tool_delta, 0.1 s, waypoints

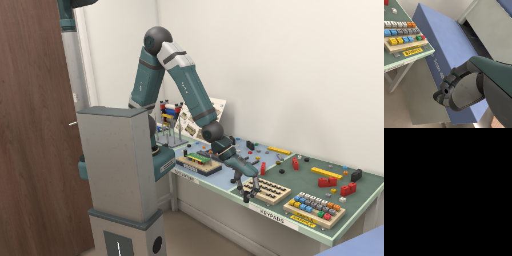R 154 510 873, 0 100 0, 84 0 -54, 11, tips 15 33 124, 24 59 125, 6 59 125. Base. Camera 1518, -2 30 96, 100 6 0

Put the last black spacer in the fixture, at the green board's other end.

R500501500500500499489t501510497i499495498m500495498 B500500567
